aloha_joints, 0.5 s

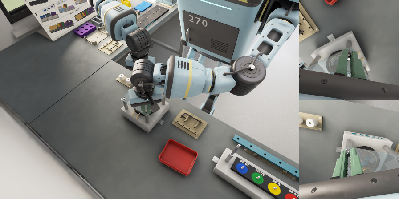R joints 115 35 -104 113 -91 78 -124, 431 -129 139, 1 0 -100, -38 93 0, 9. L joints 100 3 -80 65 76 -94 108, 553 -11 139, 0 0 -100, 74 -67 0, 8. Torso joints 456. Base. Camera 872 272 781, -46 -38 -80, -60 80 -3
[1.737, 0.055, -1.398, 1.130, 1.329, -1.634, 1.891, 0.08, 2.012, 0.604, -1.812, 1.968, -1.588, 1.363, -2.168, 0.08, 0.456, 0.000, 0.000, 0.000]

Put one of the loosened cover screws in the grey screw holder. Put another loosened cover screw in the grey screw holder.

[1.716, 0.052, -1.356, 1.131, 1.294, -1.661, 2.562, 0.00, 2.007, 0.605, -1.800, 1.968, -1.588, 1.374, -2.846, 0.00, 0.456, 0.000, 0.000, 0.000]
